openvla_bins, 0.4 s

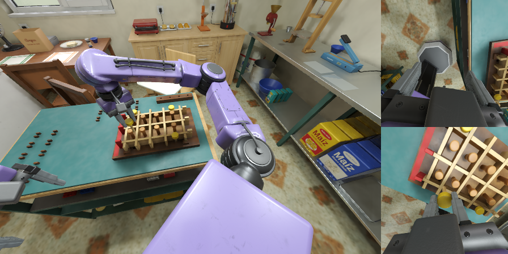R -245 -24 498, 1 62 79, 65 -60 47, 30. L -321 168 263, 0 62 78, 16 -77 61, 94. Base. Head -52 52. Camera 560, 0 -62 -78

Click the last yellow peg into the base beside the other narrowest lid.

122 146 131 128 128 128 0 128 128 128 128 128 128 255 128 128 128 128 128
